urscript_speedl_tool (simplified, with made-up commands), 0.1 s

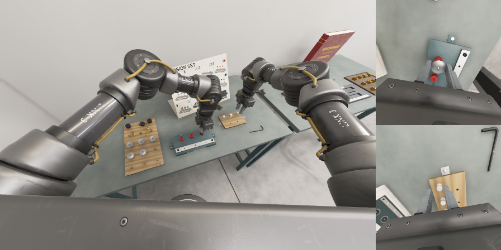R 327 586 543, 0 100 0, 30 0 -95, 29. L 82 579 388, 0 100 0, 30 0 -95, 35. Base. Camera 643, 0 81 59, 100 0 0

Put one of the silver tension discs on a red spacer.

right: speedl(in_tool([0.000, 0.000, 0.000, 0.00, 0.00, 0.00]), a=5)
right: rq_move(188)
left: speedl(in_tool([-0.004, -0.009, 0.086, 0.00, 0.00, 0.00]), a=5)
left: rq_move(255)
set_base([0.000, 0.000, 0.00])
